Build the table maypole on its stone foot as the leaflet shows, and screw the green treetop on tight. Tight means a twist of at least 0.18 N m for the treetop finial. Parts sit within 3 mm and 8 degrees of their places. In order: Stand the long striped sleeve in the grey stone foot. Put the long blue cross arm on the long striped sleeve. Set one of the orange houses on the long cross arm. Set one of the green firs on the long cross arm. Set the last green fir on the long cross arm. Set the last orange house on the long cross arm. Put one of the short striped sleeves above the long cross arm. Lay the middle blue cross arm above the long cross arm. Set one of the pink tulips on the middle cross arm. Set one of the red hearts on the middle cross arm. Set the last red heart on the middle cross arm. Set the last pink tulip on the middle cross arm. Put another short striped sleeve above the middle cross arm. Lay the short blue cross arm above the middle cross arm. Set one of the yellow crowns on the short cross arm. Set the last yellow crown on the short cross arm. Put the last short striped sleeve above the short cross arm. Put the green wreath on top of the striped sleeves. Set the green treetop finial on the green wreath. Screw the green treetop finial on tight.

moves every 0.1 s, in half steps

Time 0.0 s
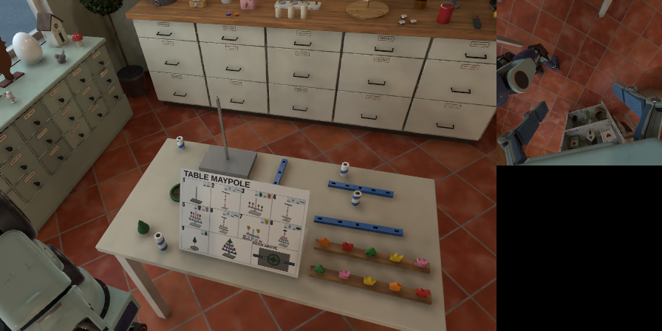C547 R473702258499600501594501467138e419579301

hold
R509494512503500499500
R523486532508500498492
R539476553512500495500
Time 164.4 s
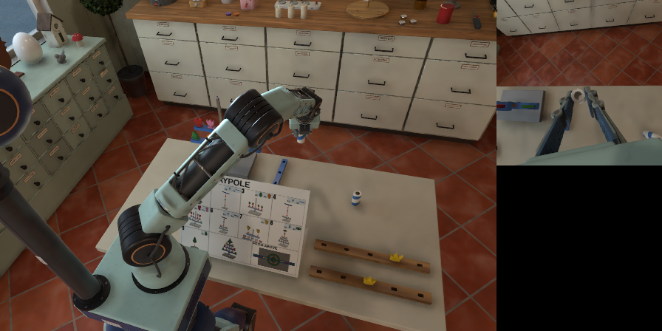C547 R533716489502586551600500496027e495613386

R414438519500480500500
R413438518500480500500
R413438518499480502500
R413436518499482502500
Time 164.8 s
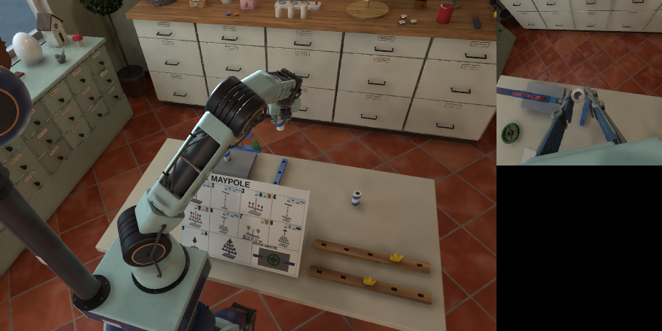C547 R514702493495586551599500511027e487604384

R415438518499482502500
R414438517501482503500
R414440517501482503500
R414440517500480500500
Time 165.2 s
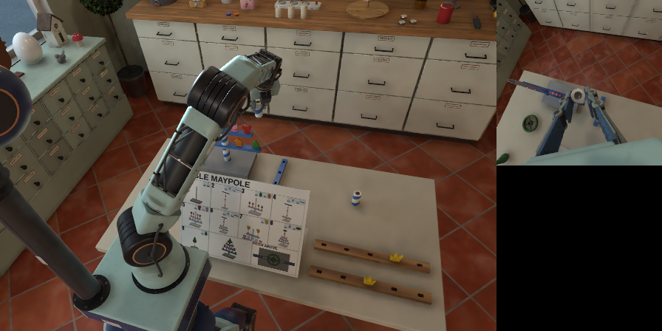C547 R495689497487586550597501524027e479597383

R414440519500480500500
R412438520500482500500
R413440518500482500500
R410444519500482500500e480492507
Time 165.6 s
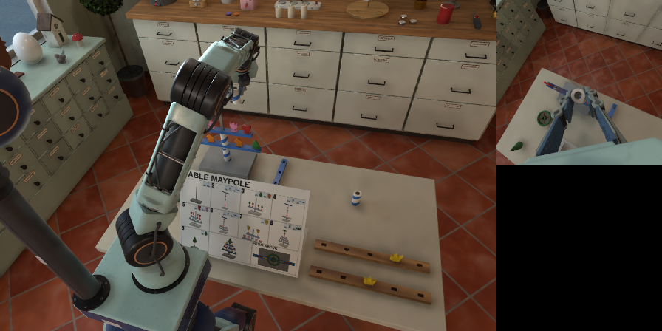C547 R474674502481586547592500539027e472593384

R412450520501482503500e482496510
R428462516501486503500e484496512
R446472513502490501500
R474486505
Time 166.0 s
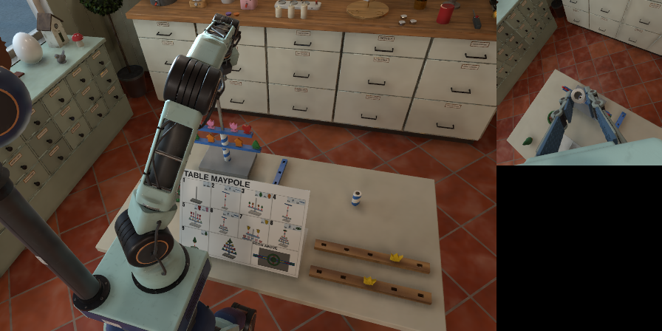C547 R459666505476586545588500547027e468592386

R492496502500498500500
hold
hold
hold
hold
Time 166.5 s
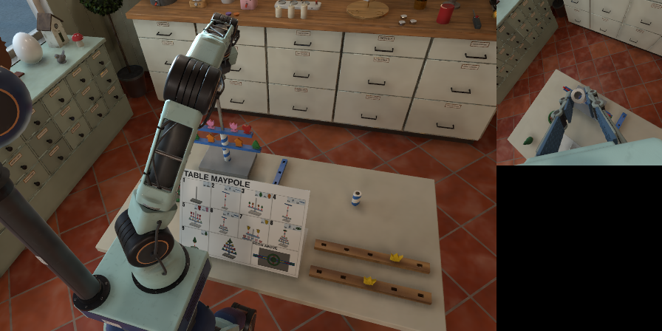C547 R459666505476586545588500547027e468592387

R500514500499500502500
R499530502
R501534503
R500530500
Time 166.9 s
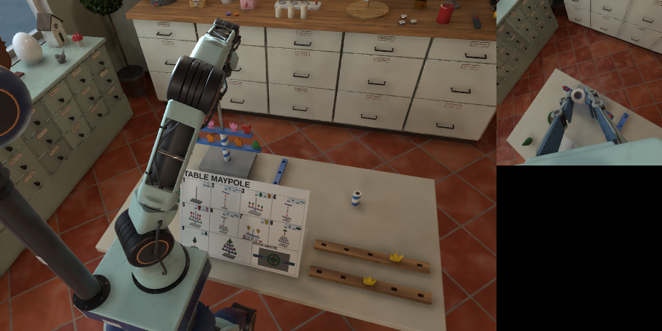C547 R459671505475586545588501548027e469593388

R501524498
R500522500
R500532500
R500550500
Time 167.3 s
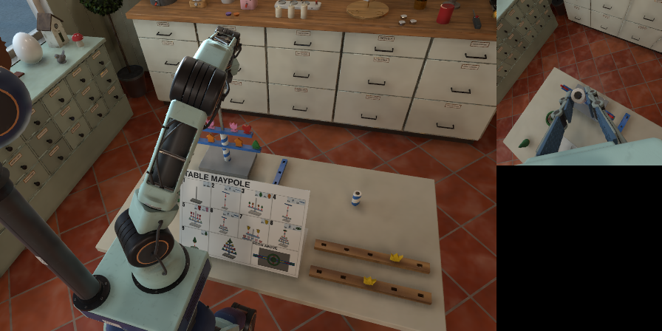C547 R459677505475586544588501548027e470594389

R500570500
R500588500
R500594500
R500590500
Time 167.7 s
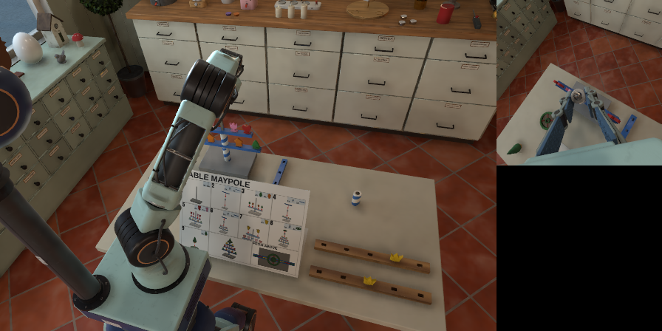C547 R459692505474586544588501548025e475599393

R501580498
R500562500
R500540500
R501524498
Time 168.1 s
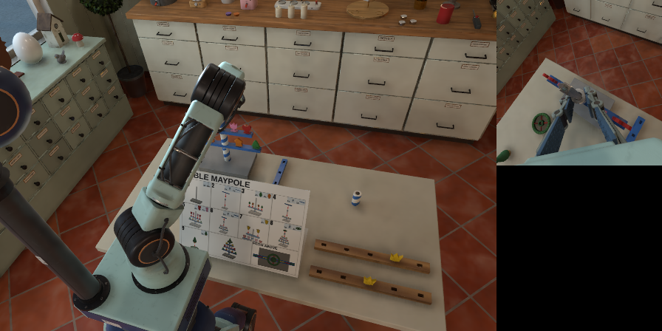C547 R459709505475586545588501548025e478604398

R501510498
hold
R500502500
hold
R500502500500500500521
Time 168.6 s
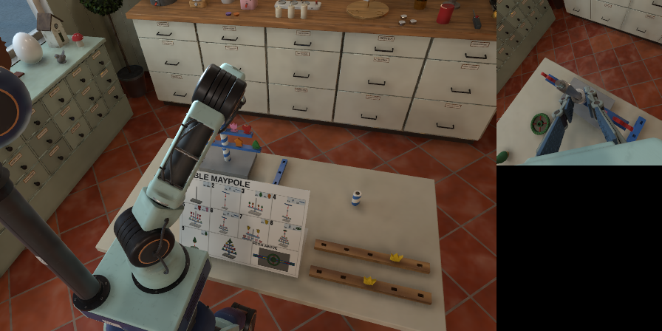C547 R459710505475586545588501547025e478604398

hold
hold
R500500500
hold
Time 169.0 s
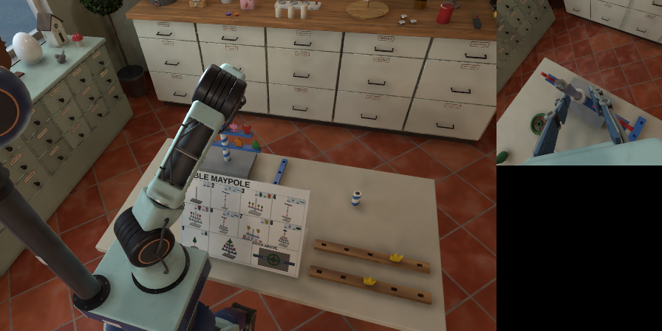C547 R459710505475586545588501548046e478604398

hold
R501496498
R506480490
R512462479
R514454476
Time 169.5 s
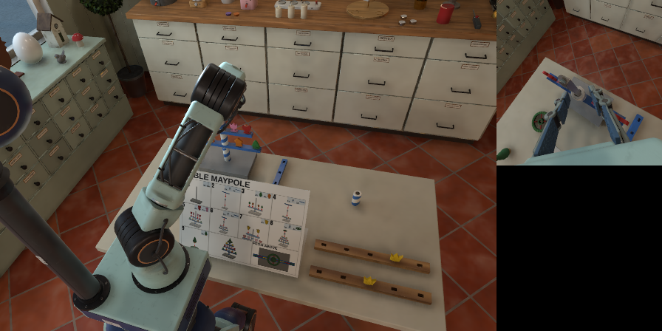C547 R460706503475586545588501547046e478602394

R509458480
R504476489
hold
R502500501
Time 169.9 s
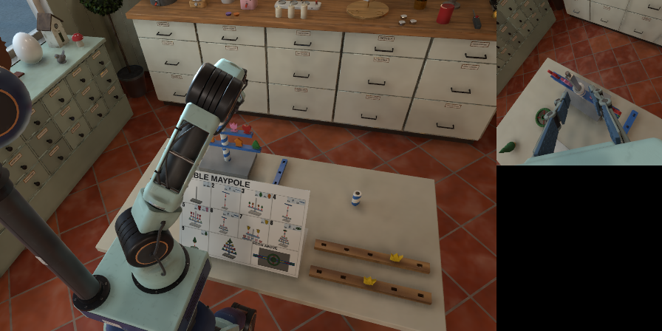C547 R461700500475586545588501547046e477599390

hold
hold
hold
R516504477497508498500
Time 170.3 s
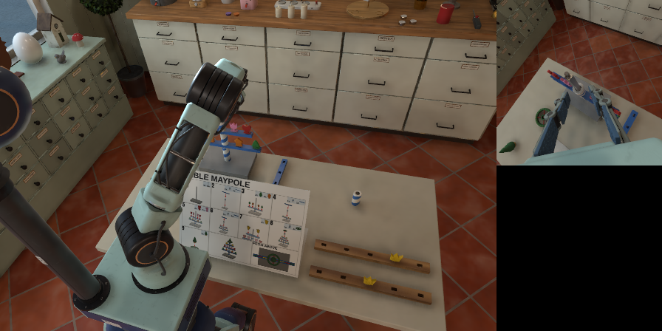C547 R462700499475586545588501547046e477599390

R532512454493516496500
R551522437491524495500
R562538434487528495497
R570554444486530496500
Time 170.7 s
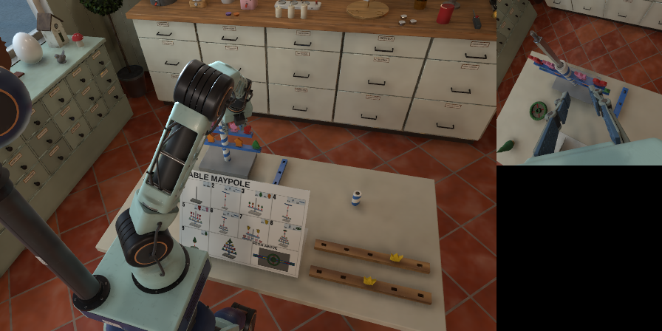C547 R473707486486590542595501530043e473594385

R574564457486532496500
R573572473486532496500
R573576482486530496500
R573578490486530496500
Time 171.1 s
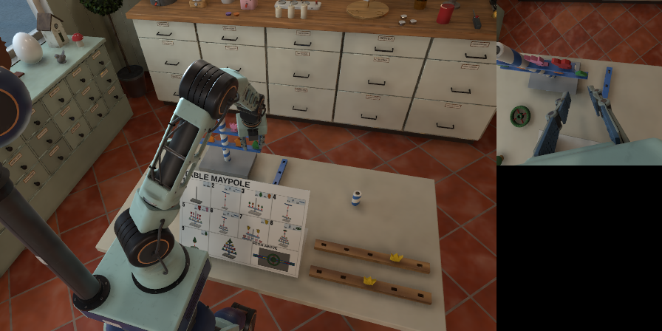C547 R490723481496594534600501507043e474598391

R573578494488530497500
R569580501489530498500
R569584505491532499500
R560586512494532499500
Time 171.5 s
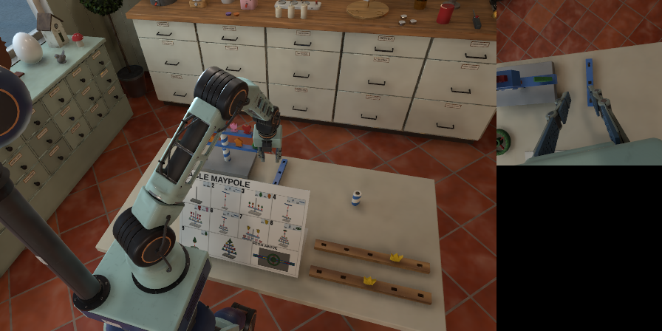C547 R505741481503596526599501483043e478608403

R550586518498532499500
R537572519501526498500
R524552514501518498500
R511526509501510498500
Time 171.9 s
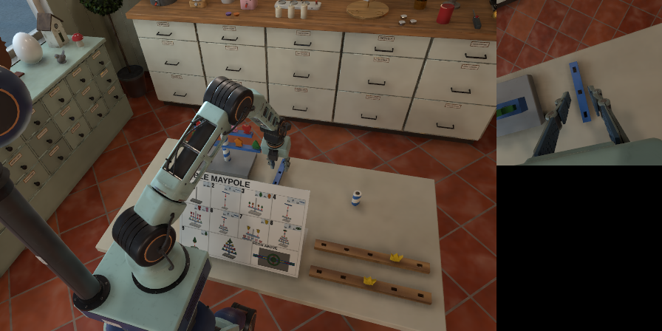C547 R512755484508597525594501467043e480621413

R502510504
hold
hold
R499514502
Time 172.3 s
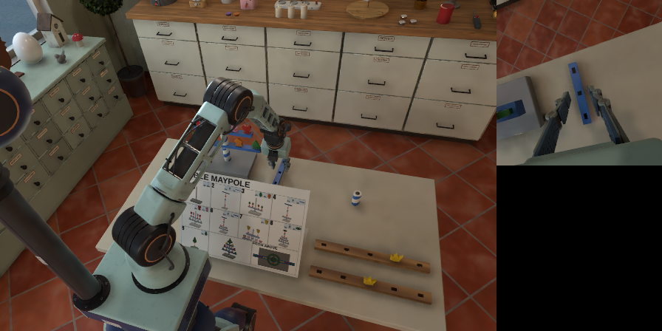C547 R512755484508596525594500466043e480622414

R497530501
R498538499
R500532500501500498500
R500520500
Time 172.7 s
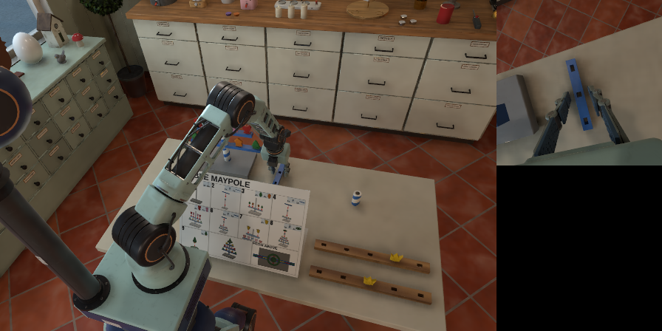C547 R512762484509596525594500466043e481626416

R499506502
hold
hold
R500500500500500500460
R500500500500500500460
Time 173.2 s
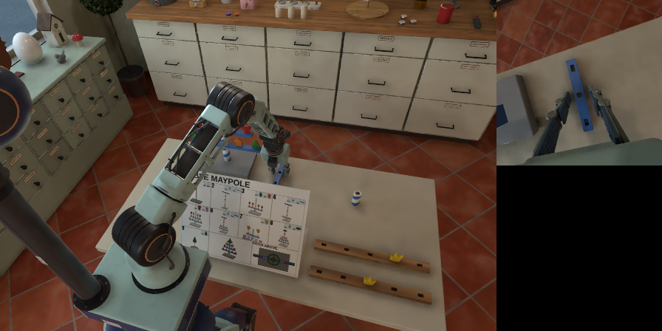C547 R512763484509596525594500466040e481627417

R500500500500500500460
R500500500500500500464
hold
hold
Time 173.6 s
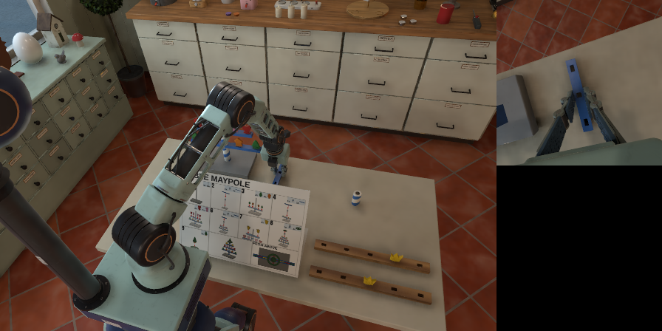C547 R512763484509596525594500466021e481627417

R500496500
R500476500
R498452499500504500500
R490424497499514502500
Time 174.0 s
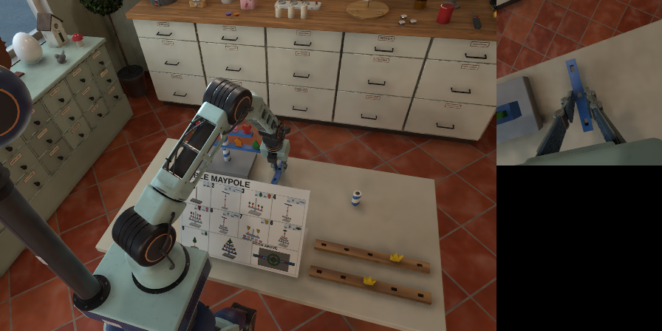C547 R511758484509596525594500465021e479623415

R481408493496526502500
R475404492495534501500e437432489
R467408492496538502500
R463412492497538501500
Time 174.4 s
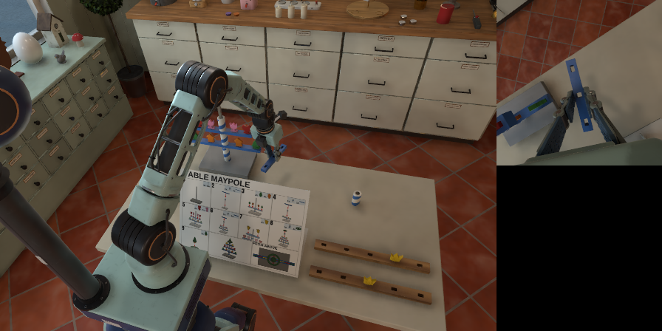C547 R505735482514597520581500441021e467608412

R460416493498538499500
R458420496498538499500
R456420500500540500500
R452420502500540500500
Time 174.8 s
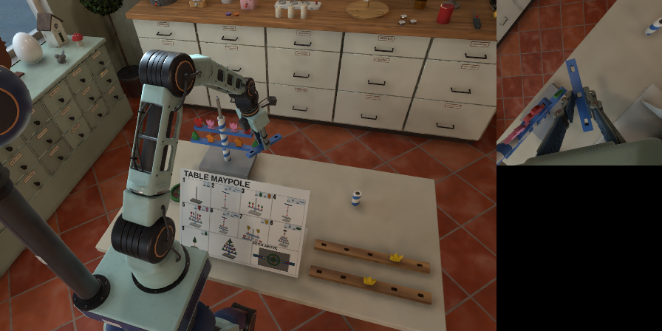C547 R496718482520597515561500421021e451598409

R450422506500538500500
R449424512498538499500
R450428515498538499500
R449428516498538499500
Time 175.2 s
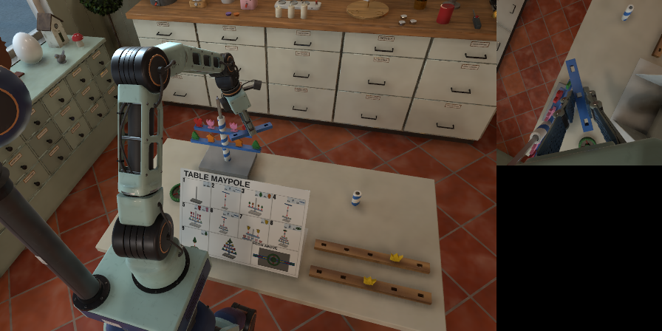C547 R485701484524597508536499407021e439593406

R448428518500538500500
R446430522501538498500
R445434523499538497500
R444436528498538499500
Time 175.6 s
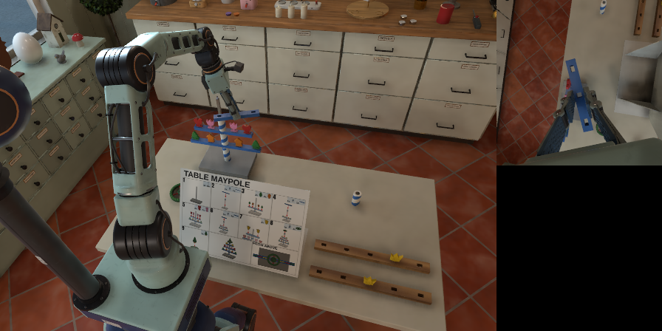C547 R473686489527596501507499400021e431593406

R444438532500538500500
R441444537500538500500
R438454543498538499500
R448468541498530499500
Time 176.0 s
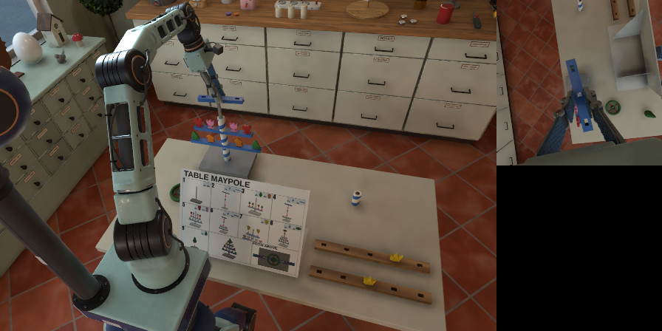C547 R462675496527596494482499402021e426599414

R461480535500522500500
R480490518
R494498506500504500500
hold
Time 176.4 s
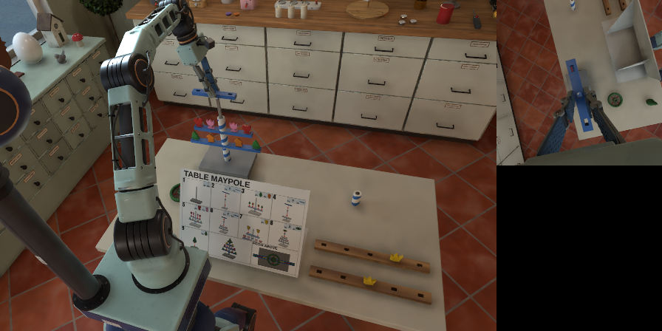C547 R457672501527596491471499404021e424605420

hold
R504508514
R507514527
R507522527500498500500
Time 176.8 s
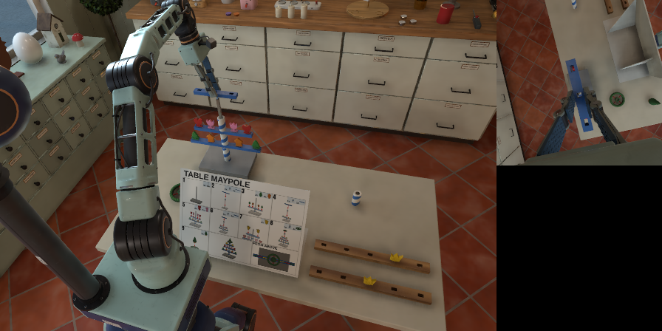C547 R458674504526596490471498404021e425608423

R506524517
R502524508
R501524503
R500520500
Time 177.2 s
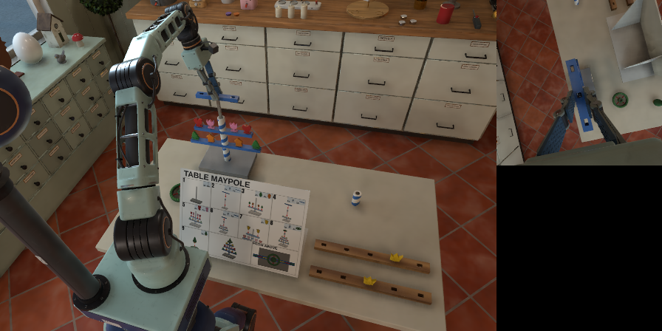C547 R458679506527596491472499404021e426610425

R500516500
hold
hold
hold
